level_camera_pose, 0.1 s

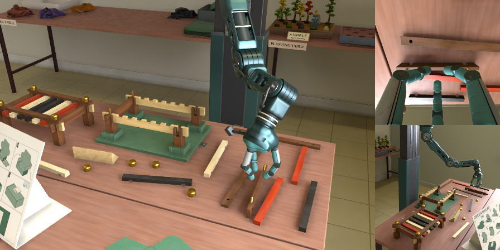R 202 643 910, 0 100 0, 79 0 61, 31, tips 0 -24 152, 21 12 152, -20 12 152. Base. Camera 1466, 0 47 88, 100 0 0
R550661477500600500579500561031t500500500i500500500m500500500 B500500500

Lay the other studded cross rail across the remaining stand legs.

R550663477500600500579500561031m501500500
